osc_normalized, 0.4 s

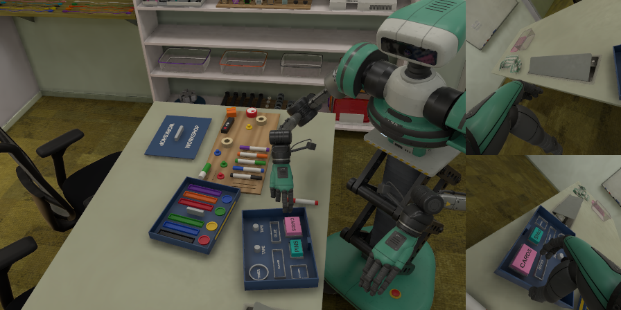R 454 -141 101, 0 0 -100, 63 77 0, 64, tips 15 7 125, 24 86 126, 7 86 125, -10 40 66, -22 39 59. L 552 294 245, 1 0 -100, -100 0 -1, 96, tips 15 12 123, 21 -106 124, 4 -106 125, -13 -107 122, -28 -104 102. Base. Camera 1216 642 1196, -45 -63 -63, -78 62 -6

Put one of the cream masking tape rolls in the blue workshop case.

[-0.131, -0.577, 0.007, 0.005, 0.008, -0.070, -0.11, 0.000, 0.047, 0.000, -0.006, -0.017, 0.000, 0.000, -0.029, -0.006, 0.000, 0.002, -0.017, 0.005, 0.006, -0.007, 0.000, 0.000, 0.000, 0.000, 0.000, 0.000, -1.00, 0.000, 0.000, 0.000, 0.000, 0.000, 0.000, 0.000, 0.000, 0.000, 0.000, 0.000, 0.000, 0.000, 0.000, 0.000, 0.000, 0.000, 0.000]
